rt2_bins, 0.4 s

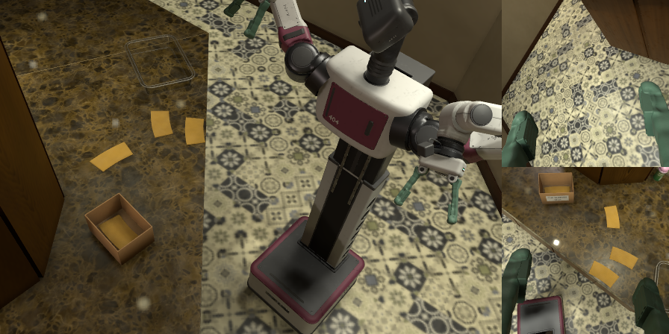R 243 -320 464, 60 -15 -79, -34 -94 -8, 100. L 304 299 344, 72 27 -64, 6 -94 -33, 100. Camera 1005 344 1124, -51 -38 -77, -68 73 9

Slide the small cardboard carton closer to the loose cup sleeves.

0 141 116 125 128 128 132 102 128 128 128 128 128 128 0
